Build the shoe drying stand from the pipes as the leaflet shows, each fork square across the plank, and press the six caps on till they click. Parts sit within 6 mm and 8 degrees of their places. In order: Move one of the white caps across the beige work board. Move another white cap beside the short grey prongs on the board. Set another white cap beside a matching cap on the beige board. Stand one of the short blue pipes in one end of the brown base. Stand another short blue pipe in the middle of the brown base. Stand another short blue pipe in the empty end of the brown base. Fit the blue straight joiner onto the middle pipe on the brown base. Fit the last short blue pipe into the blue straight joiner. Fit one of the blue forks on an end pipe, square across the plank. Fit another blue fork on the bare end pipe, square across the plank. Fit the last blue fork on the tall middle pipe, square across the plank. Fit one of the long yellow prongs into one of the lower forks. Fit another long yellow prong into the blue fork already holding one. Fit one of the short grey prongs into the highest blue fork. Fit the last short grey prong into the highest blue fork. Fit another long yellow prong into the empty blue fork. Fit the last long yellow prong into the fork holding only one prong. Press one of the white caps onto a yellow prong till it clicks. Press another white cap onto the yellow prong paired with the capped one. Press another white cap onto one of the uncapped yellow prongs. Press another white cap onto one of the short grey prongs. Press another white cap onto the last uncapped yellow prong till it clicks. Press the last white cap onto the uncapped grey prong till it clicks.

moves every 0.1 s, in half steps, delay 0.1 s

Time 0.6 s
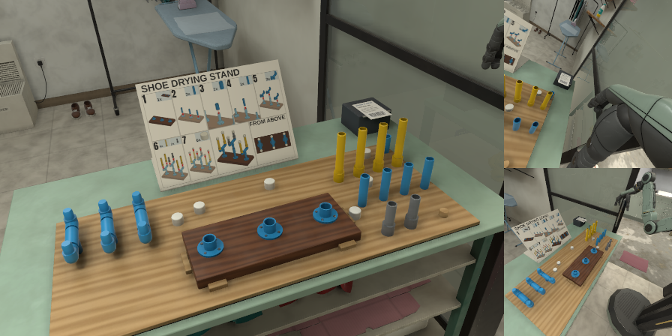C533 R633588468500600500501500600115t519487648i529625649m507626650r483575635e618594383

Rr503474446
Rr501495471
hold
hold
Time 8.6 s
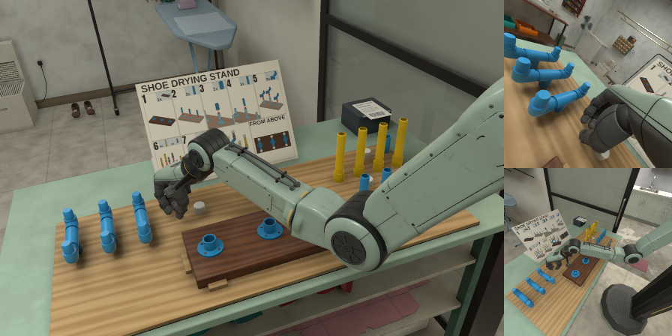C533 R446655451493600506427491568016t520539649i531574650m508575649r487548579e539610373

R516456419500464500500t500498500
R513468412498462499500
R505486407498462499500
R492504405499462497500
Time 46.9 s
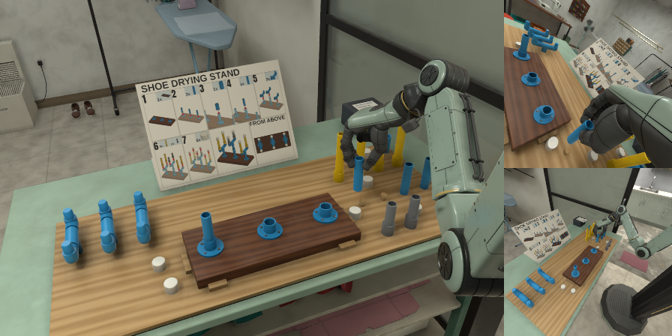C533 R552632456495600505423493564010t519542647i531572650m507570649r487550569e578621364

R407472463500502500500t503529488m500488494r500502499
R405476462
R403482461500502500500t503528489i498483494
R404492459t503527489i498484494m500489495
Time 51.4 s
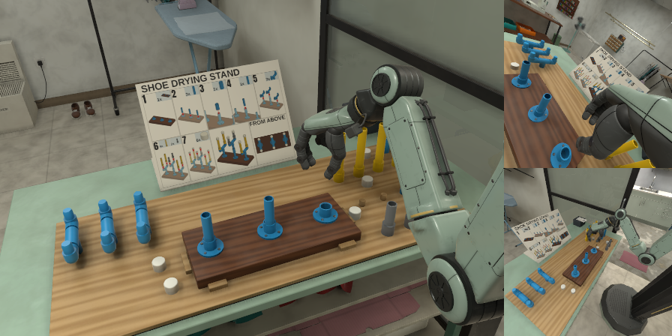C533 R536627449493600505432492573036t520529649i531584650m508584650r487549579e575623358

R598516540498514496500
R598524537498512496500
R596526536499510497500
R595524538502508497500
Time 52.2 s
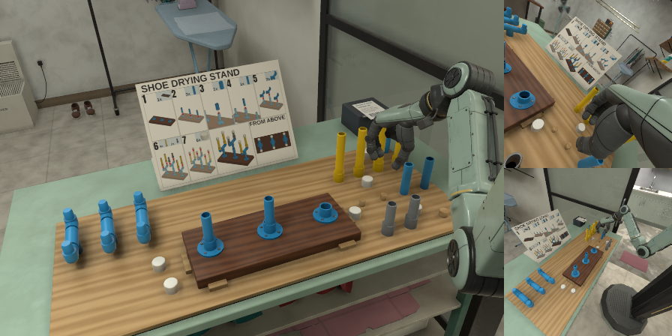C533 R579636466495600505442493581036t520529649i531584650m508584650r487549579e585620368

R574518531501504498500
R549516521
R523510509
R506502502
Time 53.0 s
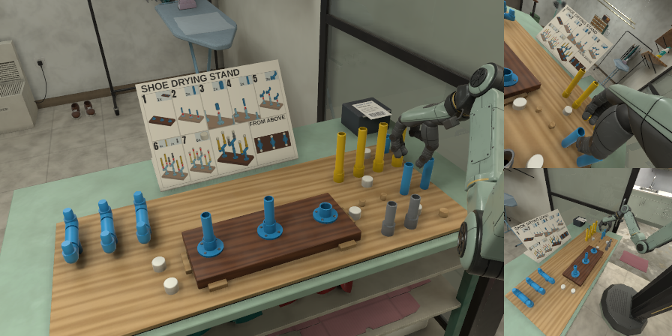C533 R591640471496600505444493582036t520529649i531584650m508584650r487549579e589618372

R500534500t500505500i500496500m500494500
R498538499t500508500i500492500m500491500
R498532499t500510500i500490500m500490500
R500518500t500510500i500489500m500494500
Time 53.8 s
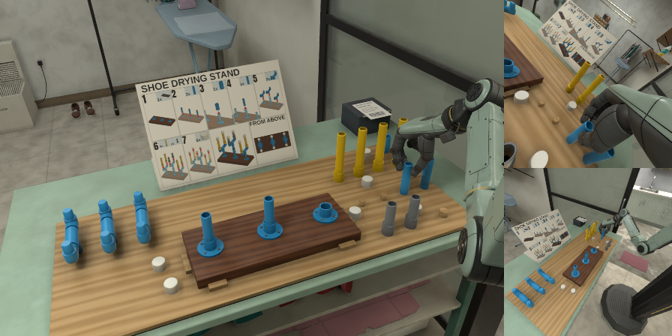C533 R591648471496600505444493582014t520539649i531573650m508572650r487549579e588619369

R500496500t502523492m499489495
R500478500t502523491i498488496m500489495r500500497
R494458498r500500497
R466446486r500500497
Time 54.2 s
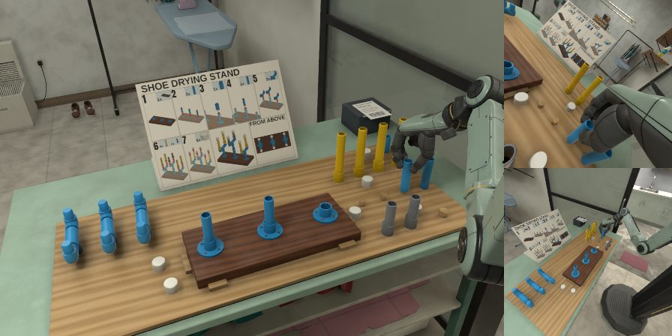C533 R590643471496600505444493582011t520542648i531573649m508571649r487549574e588619370

R435444471500498500500t502522492r500501497
R416452460t502523492i497487496m499488495r500501497
R407460456500498500500t503526490i497486495m499487494r500501497
R402466455t503529488i497485494m499486493r500501497
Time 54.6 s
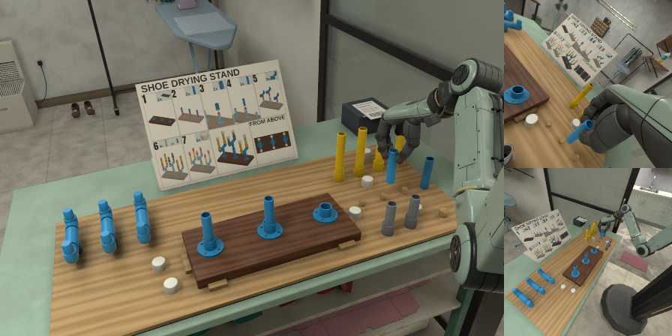C533 R574632463497600506443493582011t520541648i531573650m508571649r487550570e583621365

R403470454499498502500t503530487i497484494
R403474454t503529488r500501498
R402482453499498502500i497485495
R400492452r500501499
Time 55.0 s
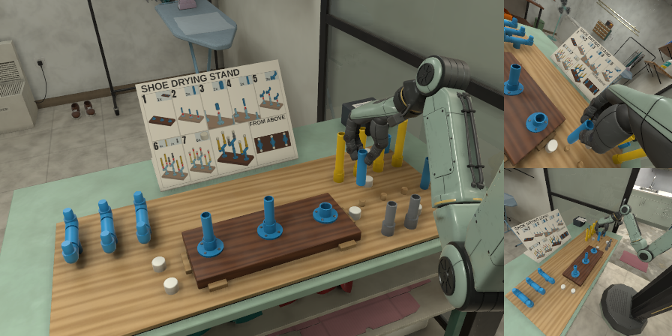C533 R552627453497600506442493581010t520542648i530573650m507570649r487551568e577622359

R405500455499496502500
R427514465t503527489m500488494
R454524479t503526489i498485494
R480518491501498503500t503526490
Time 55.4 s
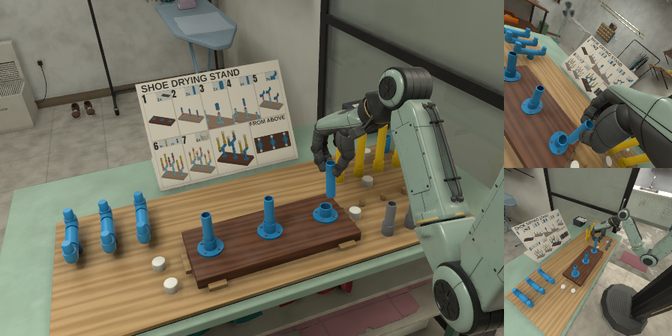C533 R536629445497600505441494581011t520542648i530573650m508570649r487552567e575624352

Rt502523491i498487495m500489495
Rt502520493i498489496m500491496
Rt501517494i498491497m500492497
hold
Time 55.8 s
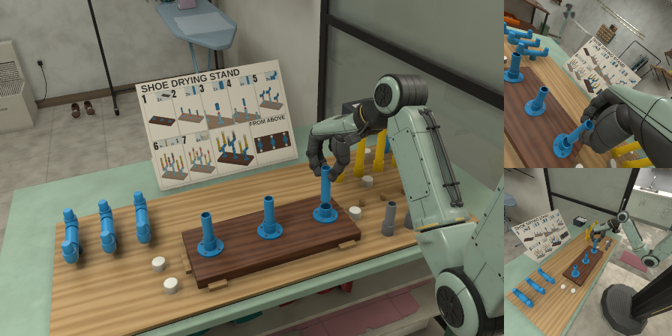C533 R535630445496600506440493580011t520541648i531572649m508571649r487552567e575624351

hold
hold
R502510497499500502500t502519494i498490497m499491496
R503520495499500504500
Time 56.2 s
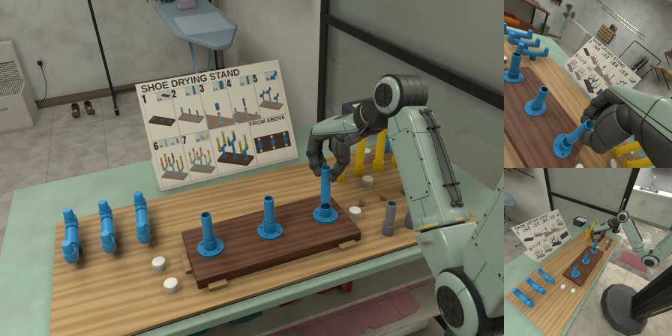C533 R536631445495600505440493580011t519541648i531572649m508571650r487552567e575624351

R504522498
R503520499
R500522500
R498526499
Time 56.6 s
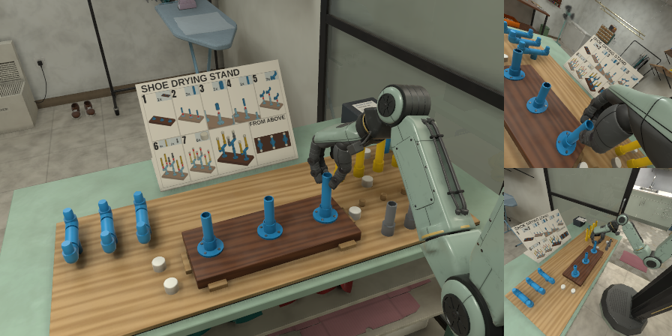C533 R536636444494600505441492580011t519541648i531573650m508571650r487552567e576624347

R500526500
R501524498
R500514500
R500506500
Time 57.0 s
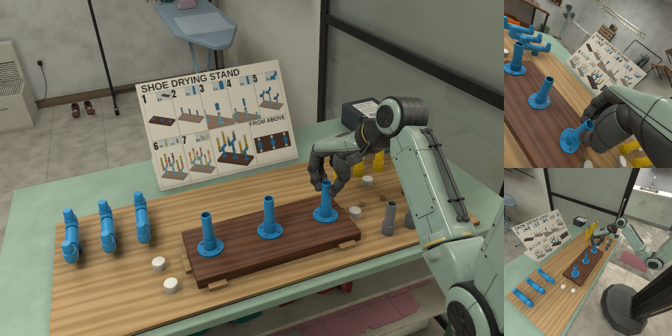C533 R536640444493600506441492580011t519541648i531572650m508571649r487552567e576624345

Rt502521493i498489496m500490496
Rt503524491i498487495m500489495
Rt502519493i498490496m500491496
R500504500t501507498i499497499m500497499
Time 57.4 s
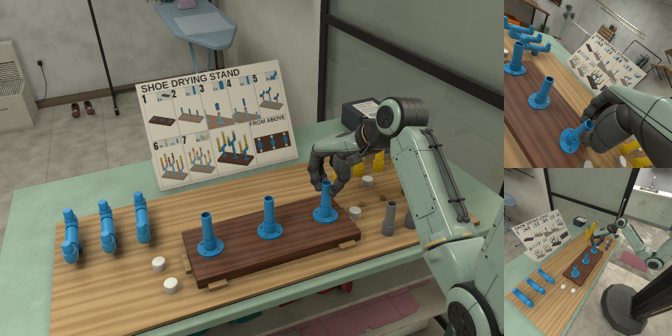C533 R536640444493600506441491580011t519541648i531572649m508571649r487552567e576624345

Rt500499500i500501500m499500500
R500502500m499501500
R500500500i500501500m500501500
R500498500t500499500i500501500m500501500
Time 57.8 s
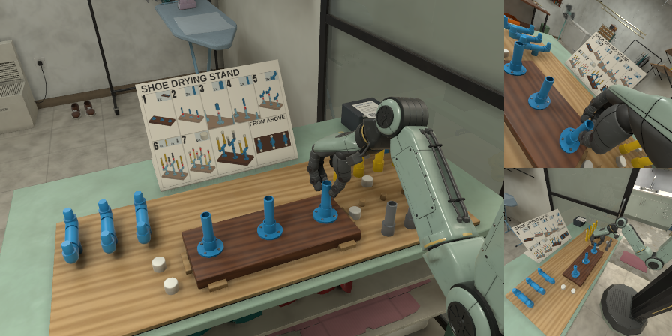C533 R536640444494600506441492580015t519539648i532574650m507572649r487552567e576624345

R500492500t500497500i499503500m500503500
R500476500t500493500i499507500m500509500r500499503
R501458503t500490500i499510500m501511500r500499506
R508444527t500489500i500511500m501512500r500499506
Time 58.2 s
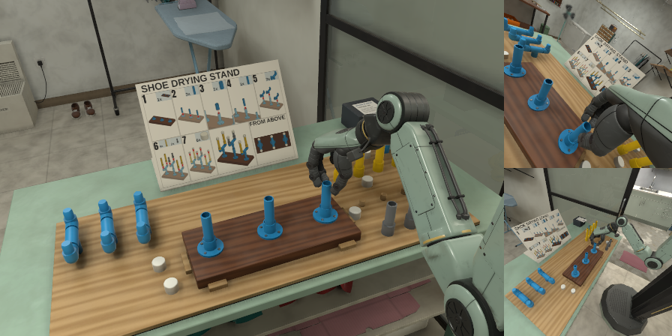C533 R536635444494600506441492580029t519533648i530581650m508581650r487551570e576624347

R521438555498502499500t500492500r500499507
R532448577498502496500r500499506
R537462588r500498505
R541472593
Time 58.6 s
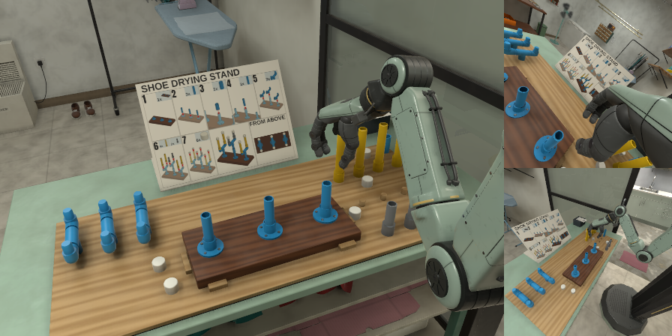C533 R542624460495600505441493581044t519525648i531588650m508588650r487549578e574620367

R544478592501500498500
R546484592
R548490593501502498500
R549496591499502497500
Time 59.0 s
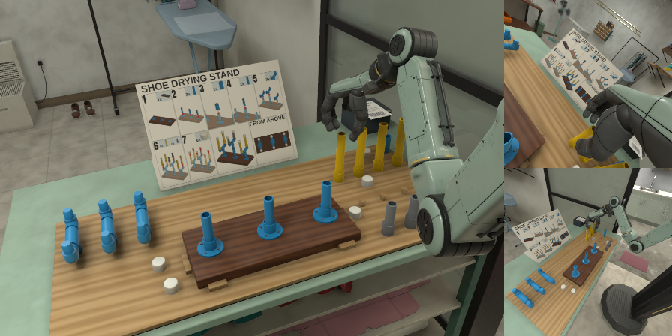C533 R552620480496600504441494581044t519525648i531588650m508588650r487548579e577613385

R551500592
R552506591
R553510589
R555514586504500498500
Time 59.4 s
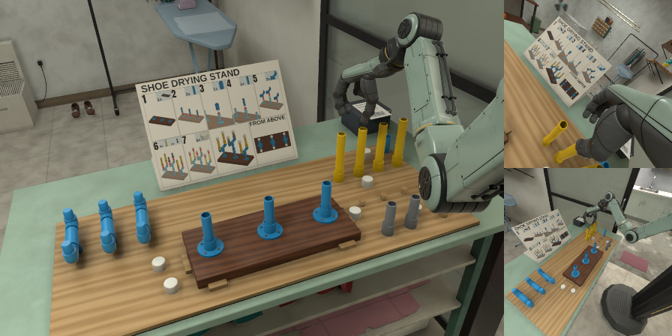C533 R563621500497600503441496581044t519525648i531588650m508588650r487548579e582603400

R556520584
R555526579503500499500
R557532573
R558542561
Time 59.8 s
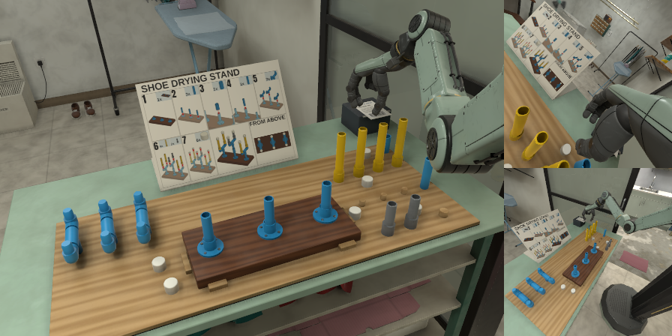C533 R576627518497600503441496580044t519525648i531588650m508588650r487548579e588592412

R560554548504500501500
R559568530506502502500
R557580512506504502500
R543576498506502502500
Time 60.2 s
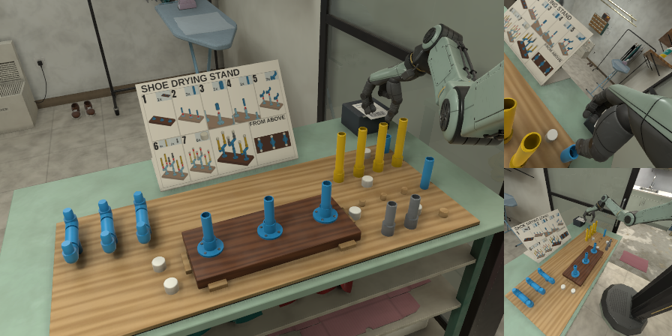C533 R589640525495600505442494581044t519525648i531588650m508588650r487548579e595585417

R527560489
R512538489503502499500
R503516495
hold
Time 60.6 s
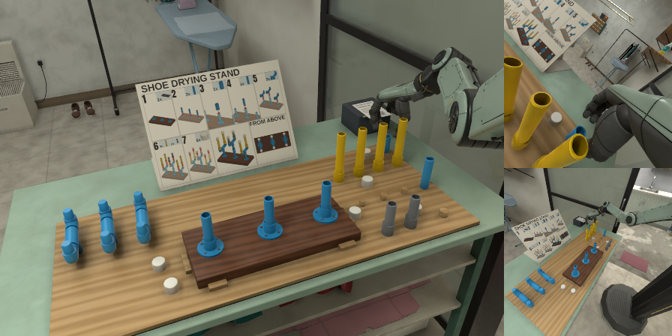C533 R592649524495600507442492581044t519525648i531588650m508588650r487548579e596587415

hold
hold
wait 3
R497500501
hold
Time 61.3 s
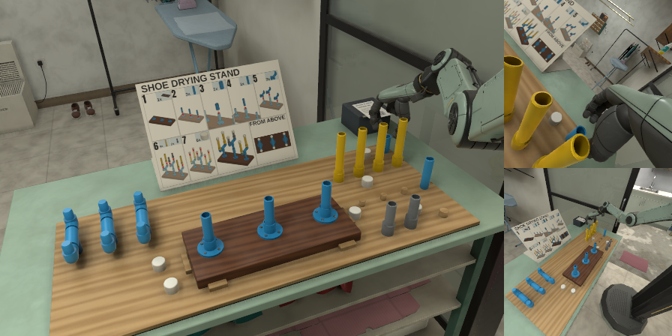C533 R592649524495600507442492581044t519525648i531588650m508588650r487548579e596587415

R500500500
hold
Ri500501500
R500510500t500503500i500497500m500497500
R498528499t500507500i500494500m500493500
R498536499t500510500i500491500m500490500
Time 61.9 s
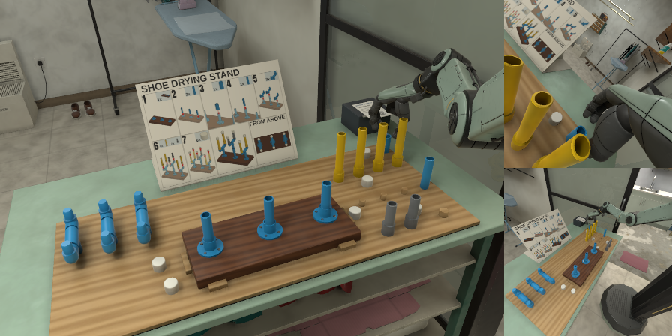C533 R592651524495600507442492581041t519526648i531587650m508586650r487548579e596586416

R498534499t500510500i500490500m500489500
R501522498t500509500i500489500m500494500
R501510498t500498500i500496500m500495500
Ri500496500m500501500
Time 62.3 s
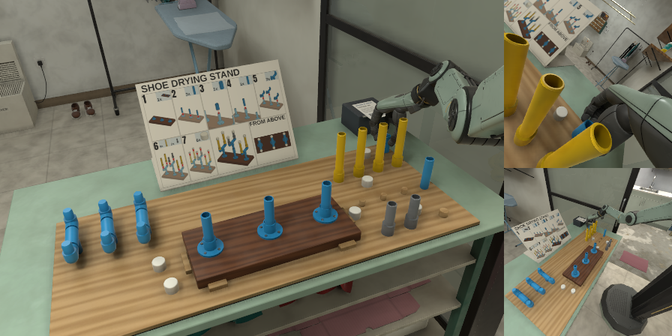C533 R592657524495600507442492581021t519535649i531575650m509577650r487548579e597585416

Rt501509497i499497499m499496498
Rt502525493i498491497m499491496r500500497
Ri498491497m499489496r500500496
R500486500t502524493i498488496m500487495
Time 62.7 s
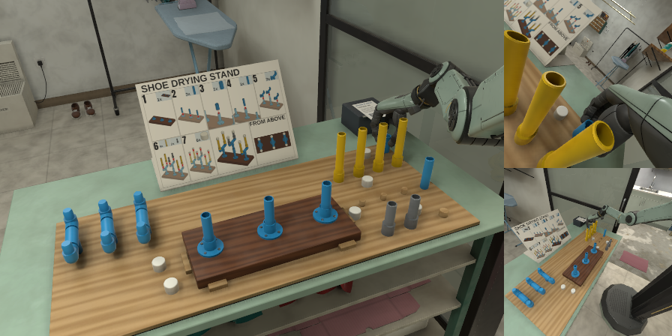C533 R592657524495600507442492581019t520537648i530574650m508576649r487548578e597586416

R500466500t502525491i498487495m500486494r500500497
R481450507t502526491i498486495m499485494r500500497
R454442517t502528490r500500497
R428444514t503531489i498485495m499484493r500501497
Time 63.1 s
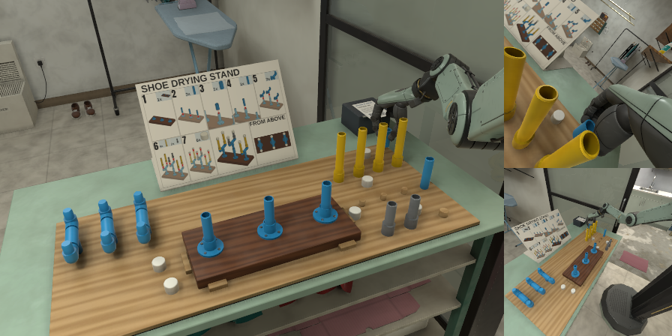C533 R589649525495600507442491581018t520537648i530573649m508575649r487548573e594587416

R412448501498502499500t503532488m500483493r500501497
R407456480i498485494r500501497
R408458464t503531488m499484493r500501497
R412462452t502529489i498487495m498485493
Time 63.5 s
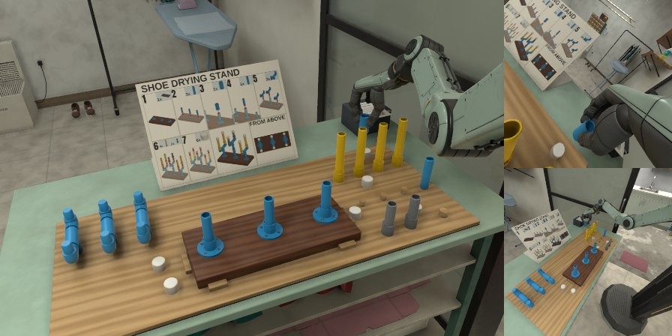C533 R570638523496600506443492582018t519537648i531572649m509575650r487549570e584594411

R415466447499502502500t502528490i498488496m498486494r500502498
R417470441t502527491i498489496m499486494
R417472437t502526491
R421474432
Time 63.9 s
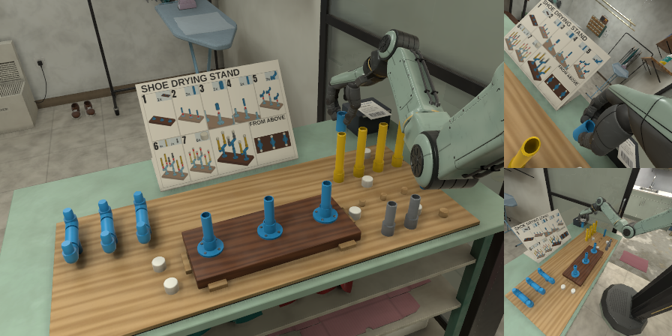C533 R552631511496600507444492583018t519537648i530572649m508575650r487552567e576603402

R425476430t502525491m500487494
R427478426499500502500
R429480423
R430482421
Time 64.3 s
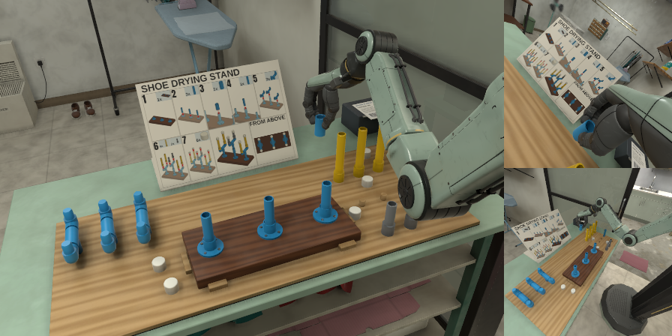C533 R535625495495600507445491583018t519537648i530572649m508575650r487552567e569610391

R434482419
R439484415
R441488412
R442490410500500500500
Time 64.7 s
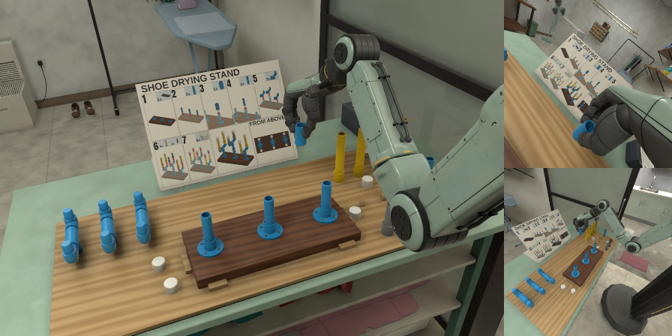C533 R521621477495600508445491583018t519537648i530572649m508575650r487552567e565615380

R446492408
R451494404
R455498402497500501500
R460502403
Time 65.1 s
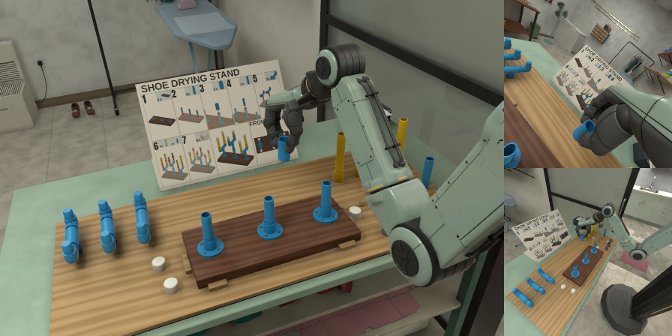C533 R510619456495600508445490583018t519537648i530572649m508575650r487552567e563619367

R462504402
R470506417
R479510438498500499500
R489510463
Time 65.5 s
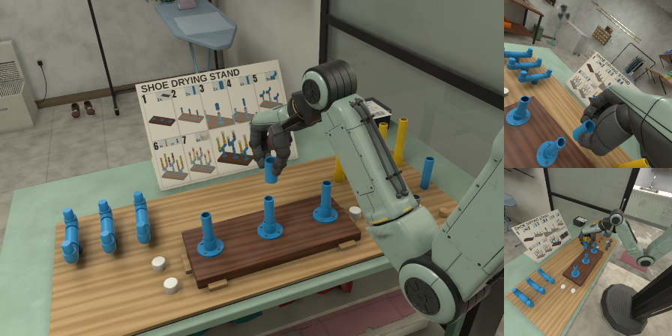C533 R503620436495600508445490583018t519537648i530572649m508575650r487552567e565622356

hold
hold
hold
hold
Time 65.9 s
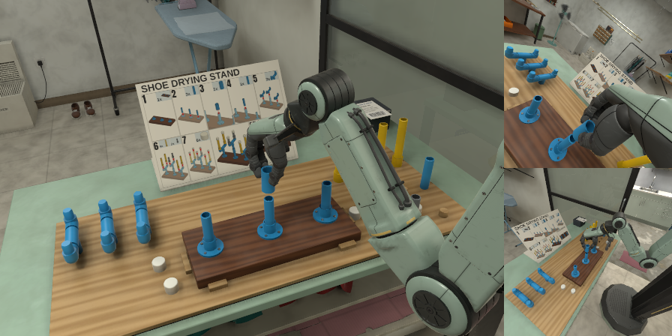C533 R502621433495600508445491583018t519537648i530572649m508575650r487552567e565622355

hold
hold
R498508499498500499500
R498518499498500496500
R497520498496500495500
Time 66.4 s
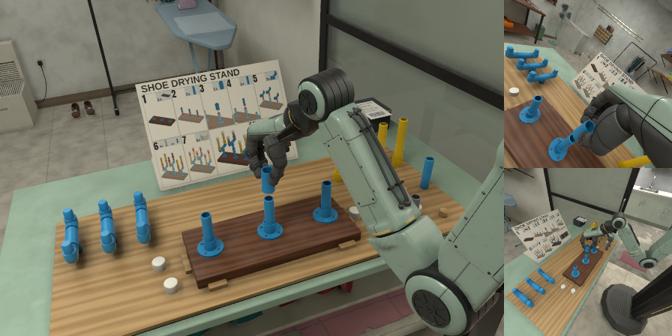C533 R502622433496600507445492583018t519537648i530572649m508575650r487552567e565623354

R497518498
R498518499498500499500
R501518498
R501522498
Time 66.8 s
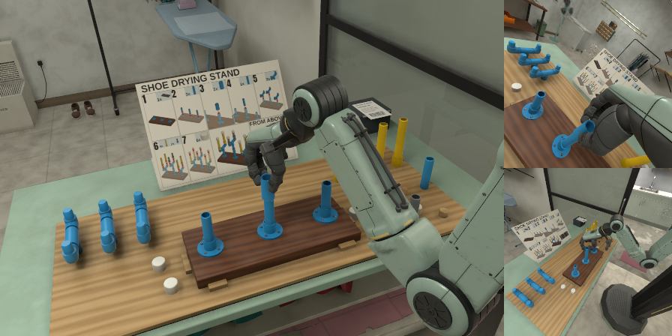C533 R502627433498600505445495584018t519537648i530572649m508575650r487552567e566623353

R500526500
R500528500
R500524500
R500514500
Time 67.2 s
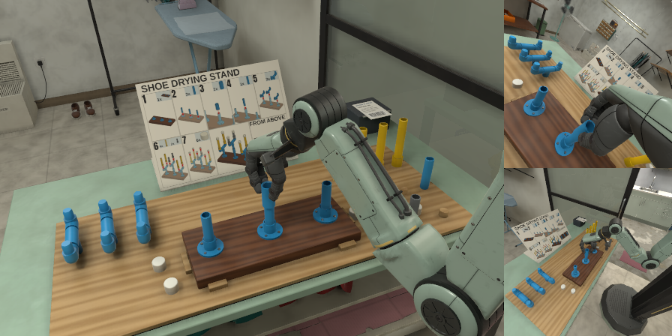C533 R502632433498600505445495584018t519537648i530572649m508575650r487552567e568623351

R501506498
Rt502528490m499486494
hold
Rt502522493i499492497m499489496
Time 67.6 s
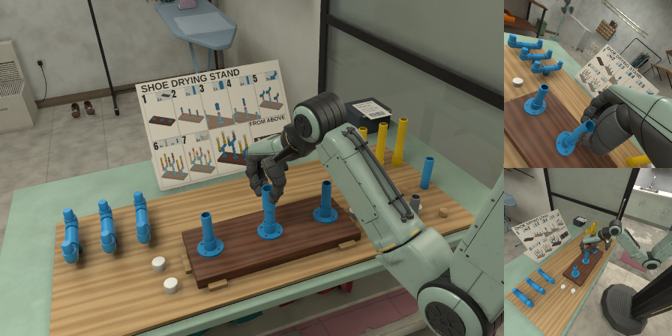C533 R502633433498600505445495584018t519536648i531572649m508575649r487552567e568623350

R500504500t501507498i500497499m500496499
Rt500499500i500501500m501500500
R500502500m500501500
Rt500499500
R500498500i500501500m500501500
R500492500t500498500i500503500m500503500
